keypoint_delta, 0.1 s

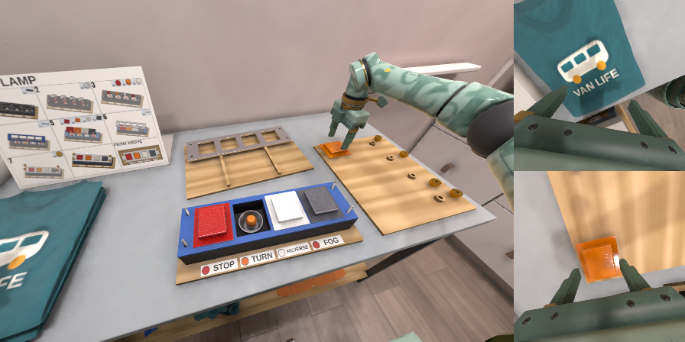R 283 350 495, 1 100 0, 24 0 -97, 70. L -497 249 72, 0 100 0, 89 0 -46, 110. Base. Head -14 46. Camera 1189, 0 72 70, 100 0 0

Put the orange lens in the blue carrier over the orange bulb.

R501518500498501499498500499 L500500500 B500500500
